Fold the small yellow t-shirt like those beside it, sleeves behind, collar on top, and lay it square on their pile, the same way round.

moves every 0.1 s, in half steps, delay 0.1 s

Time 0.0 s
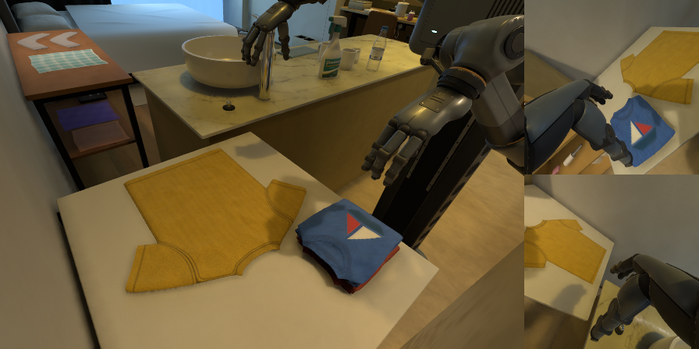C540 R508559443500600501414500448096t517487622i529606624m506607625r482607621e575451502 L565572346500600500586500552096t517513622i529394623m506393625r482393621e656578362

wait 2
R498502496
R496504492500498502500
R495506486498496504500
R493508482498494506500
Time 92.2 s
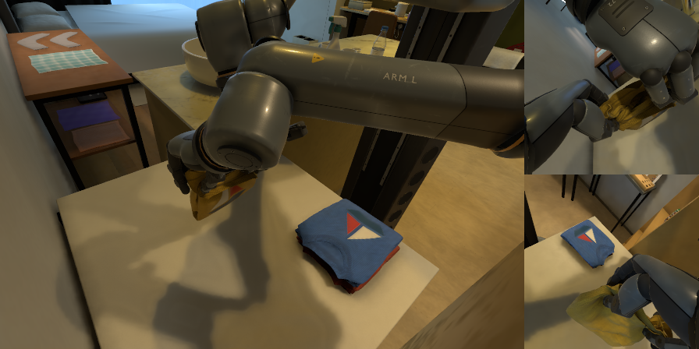C540 R500580351483597515572522435007t517535622i525558625m506559624r487554622e504532443 L479579332489599512566516427003t517462622i524442625m506442624r487449621e586522299

R511498519498488498500 L519498509496488496500
R511498523496486496500 L521498511496486496500
R513498525496482496500 L525498514496484496500
R514498527496482496500 L529500516496482496500
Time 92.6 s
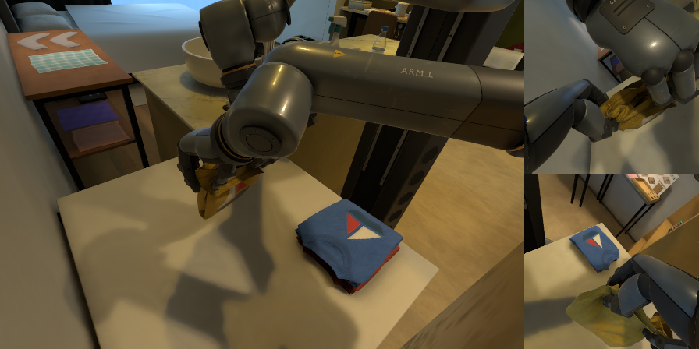C540 R503579355484598511579519442007t517536622i525558625m506559624r487554622e504533447 L484579334491599509574512434003t516462622i524442625m506443624r487449621e591522298

R514498527496480496500 L529498516494480496500
R514498527496480494500 L529498516494480496500
R514498527496480494500 L529498516496482494500
R512500527498480494500 L529500516496482494500
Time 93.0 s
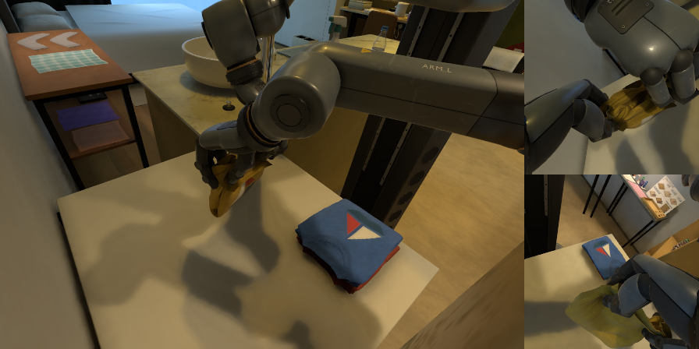C540 R506579361487599505588514455006t518536622i525559625m506559624r487554622e503533453 L491579337494600504584507446003t516462622i524442625m506443624r487449621e599525301

R512498527498480494500 L529500516496480494500
R513498525496480494500 L531498518496480494500
R513498525496480494500 L531498518496480494500
R515498525498482494500 L531498518496480494500
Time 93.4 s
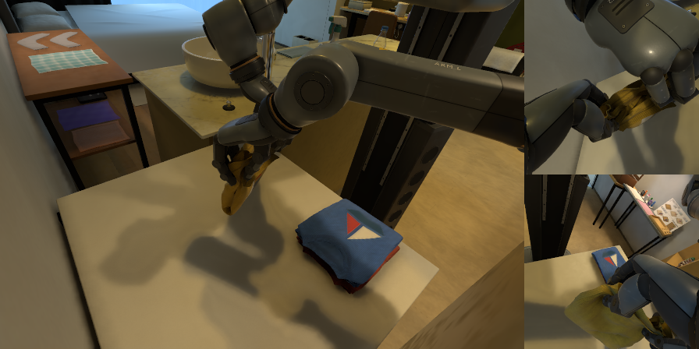C540 R509579366491600501594508468006t518536622i525559625m506559624r487554621e503532457 L497578341499600501591501459003t516462622i524442625m506443624r487449621e606529305

R513498525498482494500 L531498516496482494500
R513498525498480494500 L531498516498482494500
R513498525498480494500 L529500518498480494500
R513498523498480494500 L529500518496480492500
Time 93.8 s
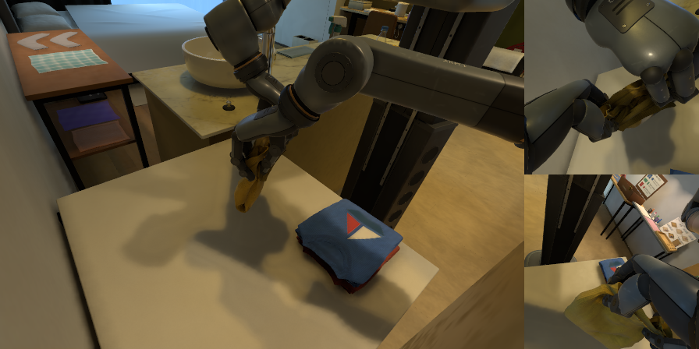C540 R512578371495600498598504480006t518536622i525559625m506559624r487554621e503532459 L503578344503600499596497471003t515462622i524442625m506443624r487449621e610531309

R511498523500480492500 L531500518496480492500
R511498523500480492500 L531498520498482494500
R511498521498480494500 L531500518498482494500
R513498521498480494500t502525490 L531498520498480492500
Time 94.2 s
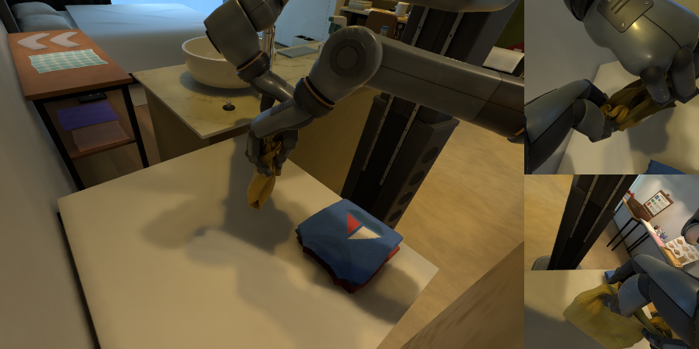C540 R514578376501600497600499495006t518536622i525559625m506559624r487554621e502531461 L510578348508600498599492485003t515462622i524442625m506442624r487449621e614534314

R511500521500482494500 L529500518498482492500
R509500517500484494500 L525500516500486494500
R507498512500486496500m500491497 L521500513500488496500
R505498510500490496500t501525489 L517500511500488496500
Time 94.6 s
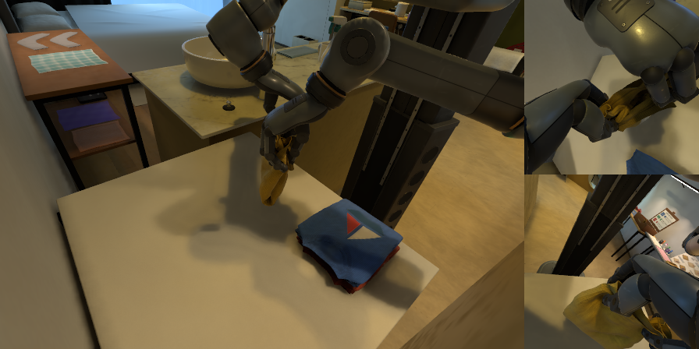C540 R517578379506600497600494508006t519537623i525559625m506559624r487554621e501530462 L516578351512599499599488498003t515462622i524442625m506442624r487449621e618536319

R506500508500492496500m500490496 L513498509500492496500
R504500506500494498500i498481493r500498500 L510498507500496496500
R502500504 Lt505475489
L500500500500498500500
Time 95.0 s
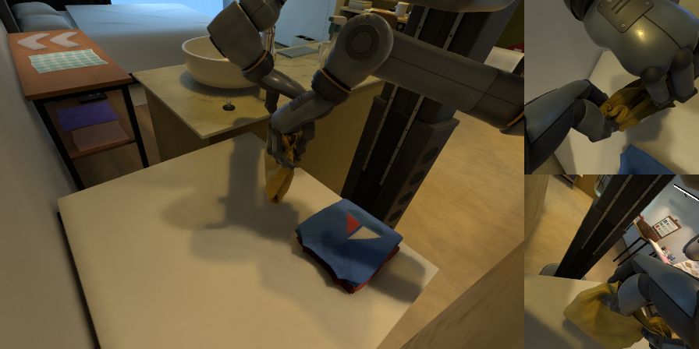C540 R518577381508600497599493513006t519536623i525559625m506558625r487553622e501530462 L519577353515599500599485503003t515462622i524442624m506443624r487449621e619537322

Rt501526489r500498499
hold
Rm500490496
hold
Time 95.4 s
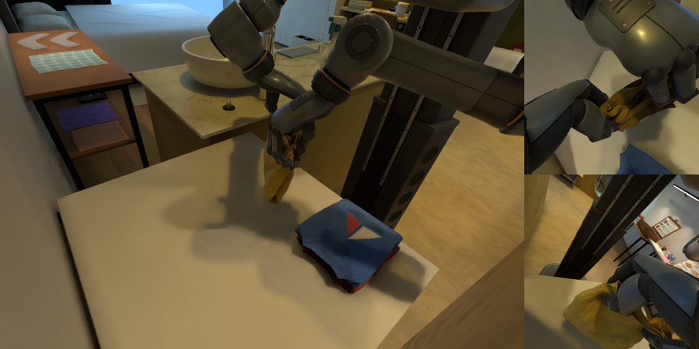C540 R518578381508600497599493513006t519536623i525559626m506558625r487552621e501530462 L519577353515599500599485504003t515462622i524442624m506442624r487449621e620537322

Ri498480492
Rr500498500
Rm500490495
Rt501527488
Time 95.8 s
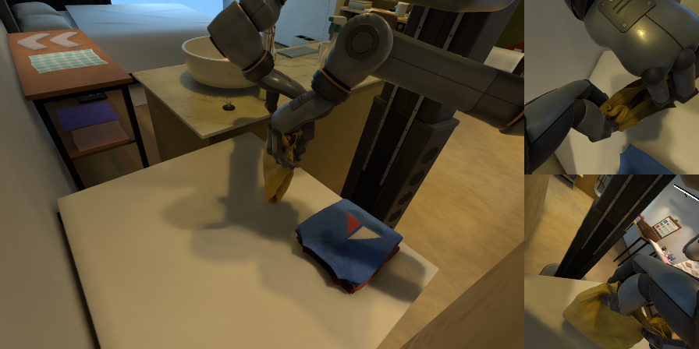C540 R518578381508600497599493513006t519536623i525559626m506558625r487552622e501530462 L519577353515599500599485504003t515462622i524442624m506442624r487449621e620537322

Rr500498499
hold
B498500506
B495500517
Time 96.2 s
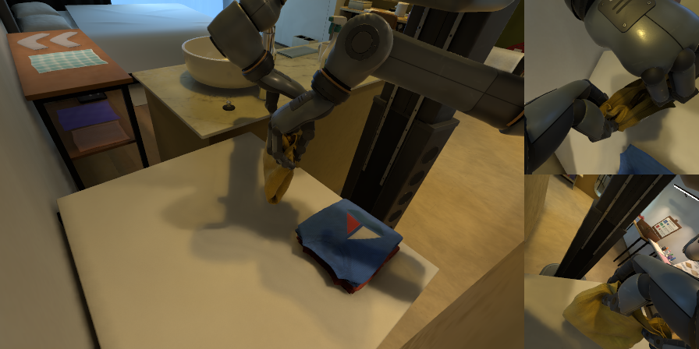C540 R518578381508600497599493513006t519536623i525559626m506558625r487551622e501530462 L519577353515599500599485504003t515462622i524442624m506442624r487449621e620537322

L502500500 B491500531
B487499543
R506498498 L506498498 B484499554
B481499563
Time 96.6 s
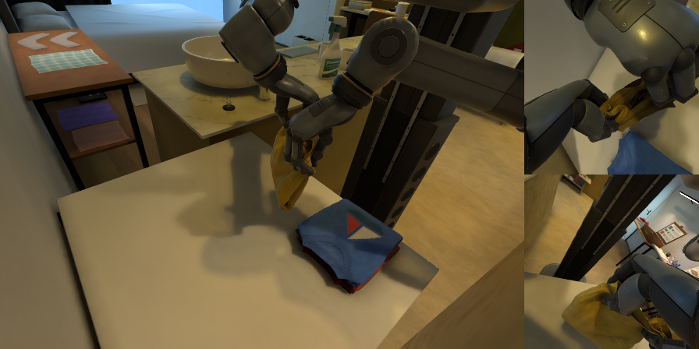C540 R527578375508600498597492525006t520536623i525559626m506558625r487551622e500530454 L531577347515599502598485516003t514462622i524443624m506442624r487449621e635537329

B480499569
R500500500500498500500 B478498574
B477498577
L502500500 B476498577
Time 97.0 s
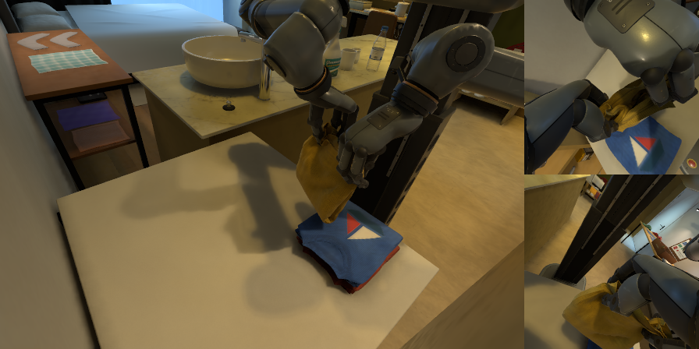C540 R541578368509600500590492543005t520536623i525559626m506558625r487551622e501530442 L551577342514599505593485534003t514462622i524443624m506442624r487449621e653537341

B477498574
B479498570
R498500502 B481499562
L496500500m500509496 B483499554
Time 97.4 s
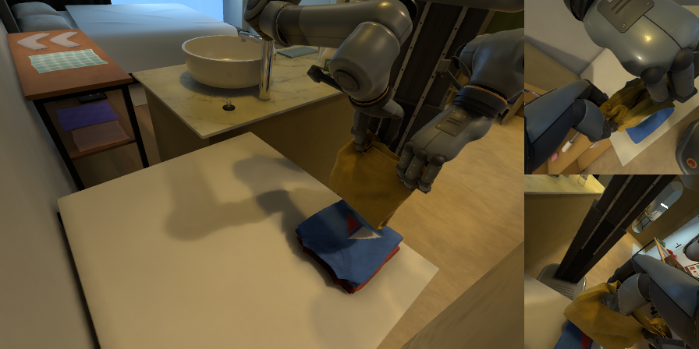C540 R561577364508600502578493562005t520536623i525559626m506557625r487551622e504530426 L576577340512599508583485553003t514462622i524443624m506442624r487449621e676537362

B487499544
B490499534
R498500500 B494499521
hold
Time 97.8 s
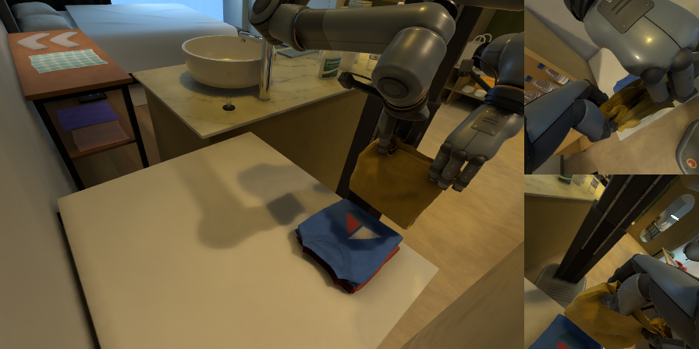C540 R571577363508600503570493571005t520536623i525559626m506557625r487551621e508530418 L589577342511599509576485563003t513462622i524443624m506442624r487449621e687537378

R496500500 L496500500
hold
hold
hold
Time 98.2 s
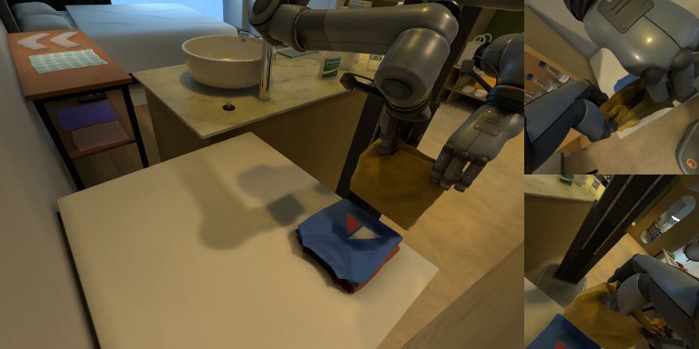C540 R571578363508600503570492571005t520536623i525559626m506557625r487551621e508530417 L589577342512599509576485564003t513462622i524443624m506442624r487449621e688537380

hold
B500500500
hold
hold
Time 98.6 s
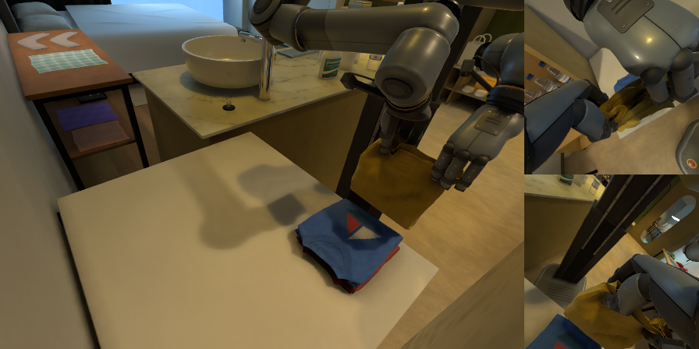C540 R571577363508600503570492571005t520536623i525559626m506557625r487551621e508530417 L589577342511599509576485564003t513462622i524443624m506442624r487449621e688537379

hold
hold
hold
hold
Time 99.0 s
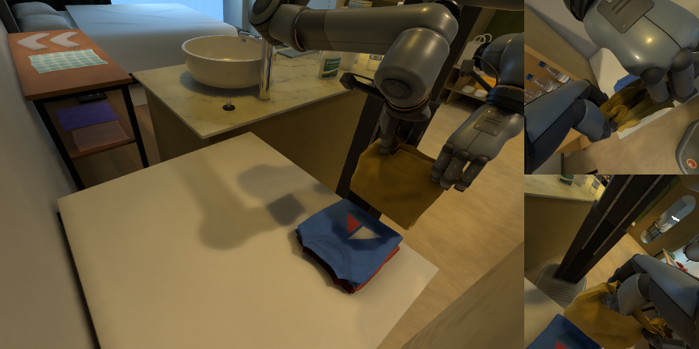C540 R571578363508600503570492571005t520536623i525559626m506557625r487551621e508530417 L589577342511599509576485564003t513462622i524443624m506442624r487449621e688537379

hold
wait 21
L500500500
R500504502 L500504500
R500508502 L500508500500502500500
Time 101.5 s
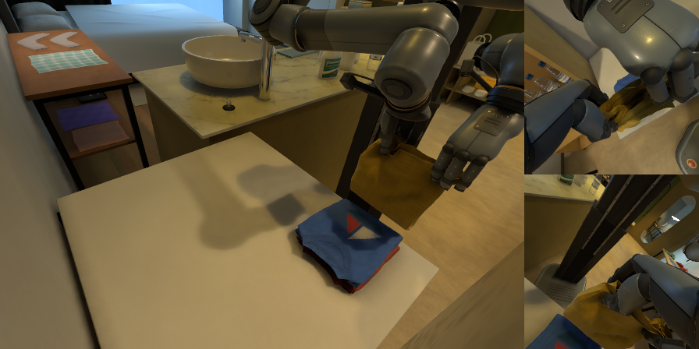C540 R571578363508600503570492571005t520536623i525559626m506557625r487551621e508530417 L589577342511599509576485564003t513462622i524443624m506442624r487449621e688537379

R498512504 L500512500
R498516504 L500516502
R498520502 L500520502
R500520502500500500500 L500522502
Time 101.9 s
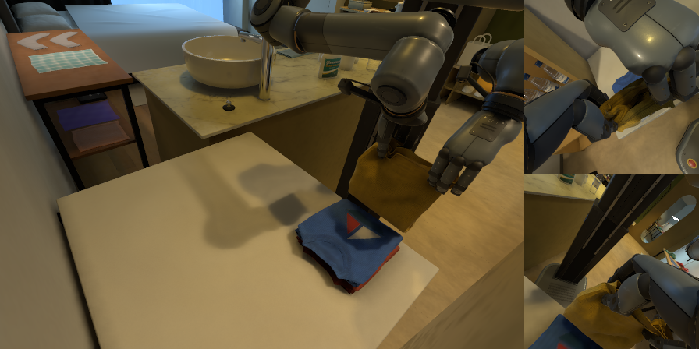C540 R571581364508600503570492571005t520536623i525559626m506557625r487551621e509530418 L589580342512599509576485563003t513462622i524443624m506442624r487449621e688537380

R500520502 L500522502
R498520502 L500520502
R494516498 L496516498
R488512493 L488512493
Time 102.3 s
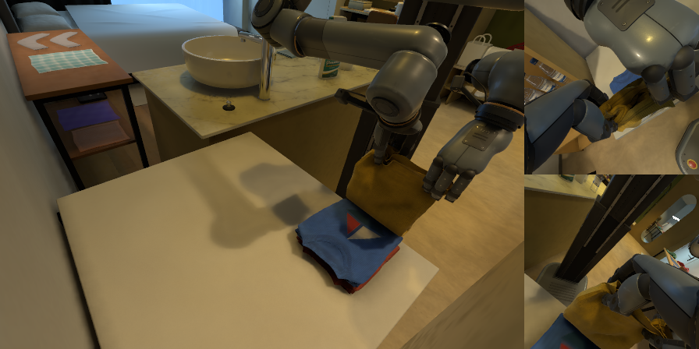C540 R571585364508600503570492571005t520536623i525559626m506557625r487551621e509531418 L589585343512599509576485563003t513462622i524443624m506442624r487449621e688537381

R481510487 L481508485
R475508482 L477508481
R475506482 L477508481
R477506483 L477506483
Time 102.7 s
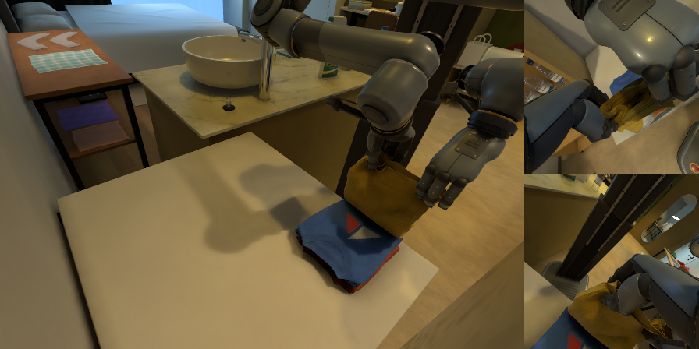C540 R567587361508600503570492571005t520536623i525559626m506557625r487551621e509530417 L585587339512599509576485563003t513462622i524443624m506442624r487449621e684539379

R479506485 L479506485
R479506485 L481506485
R479506485 L479504485
R479506485 L479504483
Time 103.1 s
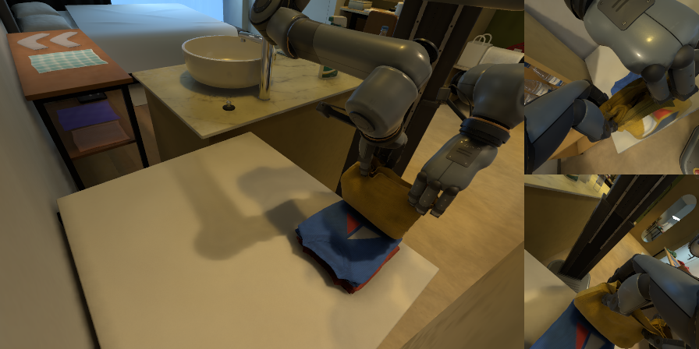C540 R562589358508600503570492571005t520536623i525559626m506557625r487551621e508529415 L580589336512599509576485563003t513462622i524443624m506442624r487449621e679540376

R479506485 L481506485
R481508487 L481508485
R481510487 L481510487
R481510487 L483510487
